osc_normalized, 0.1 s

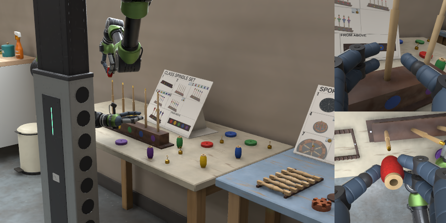R 363 295 302, 0 -6 -100, -8 -99 6, 17, tips 0 -18 145, 12 17 146, -12 16 146. L 322 40 115, 86 -51 6, -51 -86 2, 26, tips 0 22 146, 12 -21 147, -12 -21 146. Base. Camera -1176 -1563 740, 70 66 -26, 69 -73 0

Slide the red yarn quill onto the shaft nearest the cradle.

[0.002, -0.005, -0.023, -0.017, -0.007, -0.012, 0.96, 0.000, 0.000, 0.000, 0.000, 0.000, 0.000, 0.000, 0.000, 0.000, 0.000, 0.000, 0.000, 0.000, 0.000, 0.000, 0.58, 0.000, 0.000, 0.000, 0.000, 0.000, 0.000, 0.000, 0.000, 0.000, 0.000, 0.000, 0.000]
